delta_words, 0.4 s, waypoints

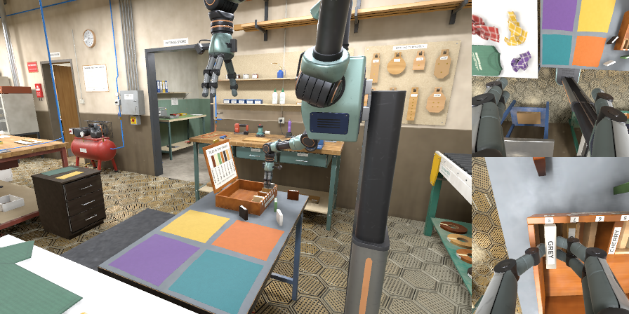R 212 570 1587, 0 100 -2, -41 -2 -91, 11, tips 0 -13 145, 12 14 146, -12 14 147. L -36 -4 751, 0 100 0, 44 0 90, 126, tips 0 75 145, 12 -74 147, -12 -74 147. Base. Camera 1458, 0 24 97, 100 0 0

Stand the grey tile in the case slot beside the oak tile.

R right 1 down 7 tipaway 0 close 11t500516493i500489495m500486494 L near 1 tipaway 0 B500500500
